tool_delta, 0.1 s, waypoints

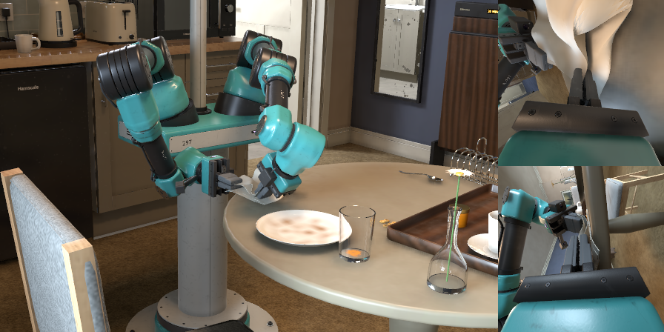R -26 536 1661, 64 1 -77, -1 100 0, 2. L 49 533 1593, -43 75 51, 50 67 -56, 3. Camera 554, 1 28 96, 100 -2 0

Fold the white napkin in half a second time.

R499500498501500500499 L500501501499500500497
